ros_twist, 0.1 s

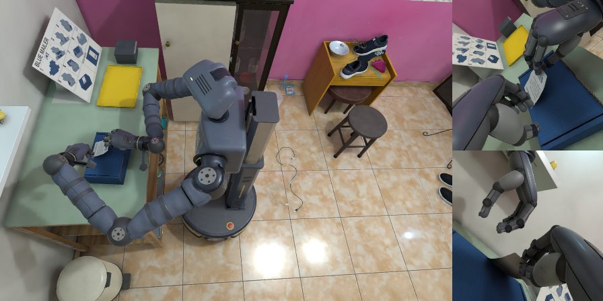R 512 -5 146, 74 -22 -64, 66 5 75, 0, tips 15 42 124, 21 53 125, 4 53 125, -12 49 121, -27 51 110. L 570 81 159, 3 -3 -100, 2 100 -3, 26, tips 15 -26 125, 21 -67 125, 4 -67 125, -12 -67 121, -28 -70 109. Base. Camera 88 562 1184, -8 -47 -88, -100 1 8

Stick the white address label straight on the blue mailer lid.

right_twist: {linear: {x: -0.043, y: 0.009, z: -0.076}, angular: {x: 0.00, y: 0.00, z: 0.00}}
right_gripper: {position: 0.000}
right_thumb: {thumb_x: 0.000, thumb_y: 0.000, thumb_z: 0.000}
right_index: {index_x: 0.000, index_y: 0.000, index_z: 0.000}
right_middle: {middle_x: 0.000, middle_y: 0.000, middle_z: 0.000}
right_ring: {ring_x: 0.000, ring_y: 0.000, ring_z: 0.000}
right_little: {little_x: 0.000, little_y: 0.000, little_z: 0.000}
left_twist: {linear: {x: 0.000, y: 0.000, z: 0.000}, angular: {x: 0.00, y: 0.00, z: 0.00}}
left_gripper: {position: 0.026}
left_thumb: {thumb_x: 0.000, thumb_y: 0.000, thumb_z: 0.000}
left_index: {index_x: 0.000, index_y: 0.000, index_z: 0.000}
left_middle: {middle_x: 0.000, middle_y: 0.000, middle_z: 0.000}
left_ring: {ring_x: 0.000, ring_y: 0.000, ring_z: 0.000}
left_little: {little_x: 0.000, little_y: 0.000, little_z: 0.000}
cmd_vel: {linear: {x: 0.000, y: 0.000}, angular: {z: 0.00}}
